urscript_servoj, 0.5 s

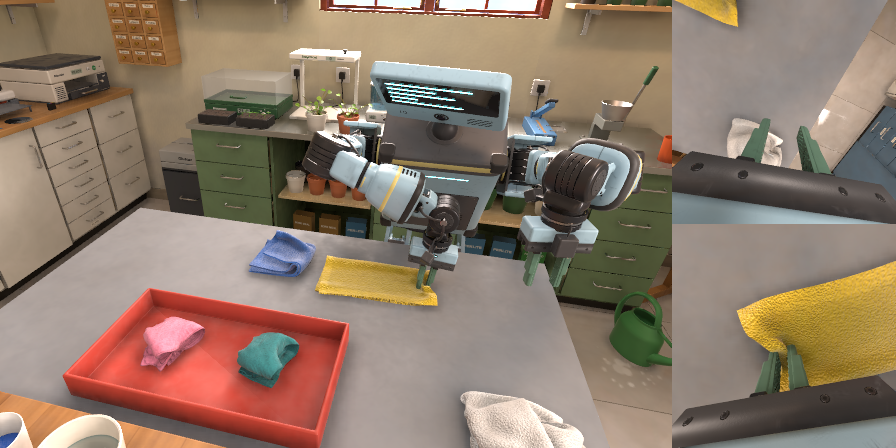R joints 143 9 -110 102 105 -76 87, 447 -7 817, 1 -10 -99, 0 -99 10, 11. L joints 147 23 -95 62 -74 103 49, 627 194 1008, 0 1 -100, -18 98 1, 38. Torso joints 286. Base. Camera 1313 -57 1476, -85 -18 -50, -22 98 2
servoj([2.5039, 0.1563, -1.9184, 1.7821, 1.8333, -1.3304, 1.5237]) # right
rq_move(229) # right
servoj([2.5665, 0.4089, -1.6665, 1.0745, -1.2875, 1.8017, 0.8558]) # left
rq_move(166) # left
set_torso([0.286])
set_base([0.000, 0.000, 0.0000])

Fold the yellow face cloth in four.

servoj([2.5418, 0.2589, -1.8634, 1.8481, 1.8615, -1.3375, 1.4983]) # right
rq_move(246) # right
set_base([0.000, 0.000, -0.0002])
